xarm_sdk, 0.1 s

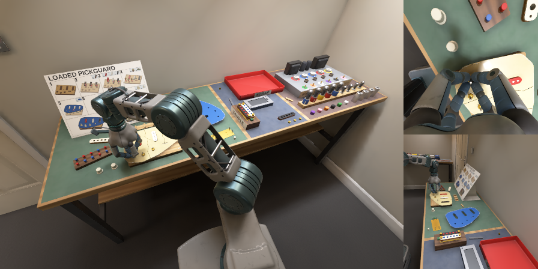R 537 337 44, 0 0 -100, 57 -82 0, 10, tips 0 -14 157, 15 0 157, 0 14 156, -14 0 157. Base. Head -13 47. Camera 17 145 647, 67 -16 -73, -23 -97 0
arm.set_servo_cartesian([536.9, 337.4, 43.5, -179.9, -0.3, 34.4])
arm.set_gripper_position(51)
arm.move_thumb(0.0, -14.3, 156.9)
arm.move_index(14.8, 0.0, 156.8)
arm.move_middle(0.0, 14.3, 156.3)
arm.move_ring(-14.1, 0.0, 156.8)
base.move(0.0, 0.0, 0.0)
head.move(-13.2, 46.6)

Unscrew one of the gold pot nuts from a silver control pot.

arm.set_servo_cartesian([536.8, 337.5, 40.4, -180.2, 0.2, 64.4])
arm.set_gripper_position(0)
arm.move_thumb(0.0, -9.8, 154.9)
arm.move_index(6.6, 0.0, 152.9)
arm.move_middle(0.0, 7.5, 152.8)
arm.move_ring(-6.1, 0.0, 152.9)
